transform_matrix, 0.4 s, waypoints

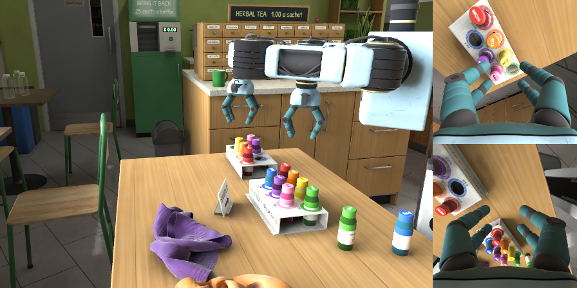R 273 62 153, 0 0 -100, -98 -20 0, 46, tips 19 -31 131, 19 31 131, -19 31 131, -19 -31 131. L 496 23 161, 0 0 -100, 98 17 0, 46, tips 19 31 131, 19 -32 131, -19 -31 131, -19 31 130. Base. Camera -8 1095 436, 46 -84 -29, -87 -49 0
right matrix: 0.197 -0.980 0.004 0.273 -0.980 -0.197 0.000 0.062 0.001 -0.004 -1.000 0.153; gripper: 0.046; thumb: 0.019 -0.031 0.131; index: 0.019 0.031 0.131; middle: -0.019 0.031 0.131; ring: -0.019 -0.031 0.131
left matrix: -0.175 0.985 0.001 0.496 0.985 0.175 0.002 0.023 0.002 0.001 -1.000 0.161; gripper: 0.046; thumb: 0.019 0.031 0.131; index: 0.019 -0.032 0.131; middle: -0.019 -0.031 0.131; ring: -0.019 0.031 0.130
base: 0.000 0.000 0.000

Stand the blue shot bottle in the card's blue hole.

right matrix: 0.197 -0.980 0.004 0.274 -0.980 -0.197 0.000 0.060 0.001 -0.004 -1.000 0.152; thumb: 0.019 -0.032 0.131; index: 0.019 0.032 0.131; ring: -0.019 -0.032 0.131
left matrix: -0.175 0.985 0.001 0.497 0.985 0.175 0.002 0.021 0.002 0.001 -1.000 0.161; index: 0.019 -0.031 0.131; ring: -0.019 0.031 0.131
base: -0.007 0.007 0.034
